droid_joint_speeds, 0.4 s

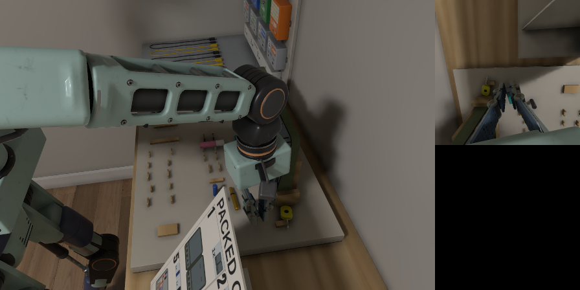R joints 54 61 65 94 117 -64 106, 564 -123 89, 6 -1 -100, -97 -22 -5, 11. Torso joints 409. Base. Camera 449 -481 618, 8 73 -68, 99 -15 -4

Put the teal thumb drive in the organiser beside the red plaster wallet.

[-0.02, -0.35, -0.03, 0.64, -0.74, 0.41, 0.11, 0.94, -0.001, 0.000, 0.000, 0.000]
